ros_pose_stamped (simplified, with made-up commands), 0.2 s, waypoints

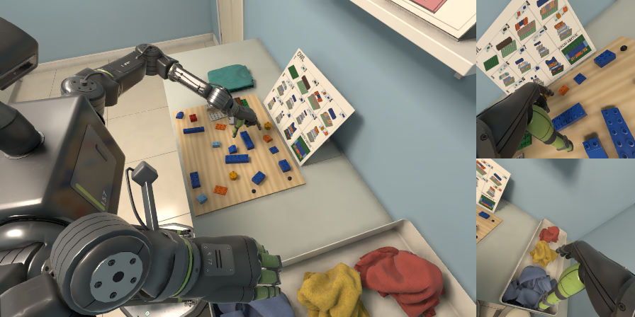R 370 -261 414, 0 0 -100, 100 0 0, 96, tips 15 -12 123, 21 106 124, 4 106 125, -13 107 122, -28 104 102. L 507 334 75, 0 -1 -100, -98 -18 0, 72, tips 15 12 123, 15 -106 124, 7 -43 74, -10 -40 66, -22 -39 60. Base. Camera 377 -349 820, 7 59 -80, 99 -16 -3
right_pose: {position: {x: 0.3705, y: -0.2614, z: 0.4139}, orientation: {x: -0.707, y: -0.707, z: 0.000, w: 0.001}}
right_gripper: {position: 0.0960}
right_thumb: {thumb_x: 0.0149, thumb_y: -0.0120, thumb_z: 0.1231}
right_index: {index_x: 0.0211, index_y: 0.1056, index_z: 0.1242}
right_middle: {middle_x: 0.0039, middle_y: 0.1063, middle_z: 0.1253}
right_ring: {ring_x: -0.0125, ring_y: 0.1067, ring_z: 0.1216}
right_little: {little_x: -0.0282, little_y: 0.1043, little_z: 0.1022}
left_pose: {position: {x: 0.5067, y: 0.3337, z: 0.0753}, orientation: {x: 0.768, y: -0.640, z: 0.002, w: 0.002}}
left_gripper: {position: 0.0717}
left_thumb: {thumb_x: 0.0147, thumb_y: 0.0121, thumb_z: 0.1229}
left_index: {index_x: 0.0153, index_y: -0.1057, index_z: 0.1236}
left_middle: {middle_x: 0.0066, middle_y: -0.0433, middle_z: 0.0742}
left_ring: {ring_x: -0.0102, ring_y: -0.0399, ring_z: 0.0660}
left_little: {little_x: -0.0216, little_y: -0.0386, little_z: 0.0596}
base: {forward: 0.0000, left: 0.0000, turn_left: 0.000}

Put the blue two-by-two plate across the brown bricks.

right_pose: {position: {x: 0.3705, y: -0.2613, z: 0.4139}, orientation: {x: -0.707, y: -0.707, z: 0.000, w: 0.001}}
left_pose: {position: {x: 0.5191, y: 0.3253, z: 0.0821}, orientation: {x: 0.774, y: -0.633, z: 0.002, w: 0.002}}
left_gripper: {position: 0.0465}
left_thumb: {thumb_x: 0.0157, thumb_y: -0.0049, thumb_z: 0.1229}
left_index: {index_x: 0.0145, index_y: -0.0879, index_z: 0.1224}
left_middle: {middle_x: 0.0066, middle_y: -0.0433, middle_z: 0.0741}
left_ring: {ring_x: -0.0103, ring_y: -0.0398, ring_z: 0.0660}
left_little: {little_x: -0.0213, little_y: -0.0386, little_z: 0.0597}
base: {forward: 0.0000, left: -0.0001, turn_left: 0.000}
